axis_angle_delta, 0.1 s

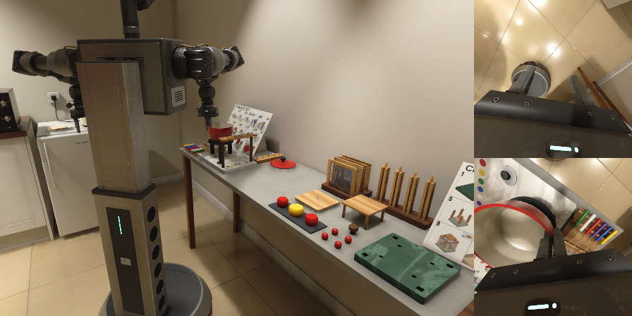R 560 -113 186, -1 -3 -100, -1 100 -3, 6. L 342 560 192, 0 0 -100, 96 -28 0, 68. Base. Camera -1002 -681 587, 91 23 -33, 25 -97 0

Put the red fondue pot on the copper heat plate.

right position: -0.1 0.0 -0.5; rotation: -1.00 -0.04 0.00 1.0; gripper: 0.0
left position: 0.0 0.0 0.0
base: 0.0 0.0 0.0
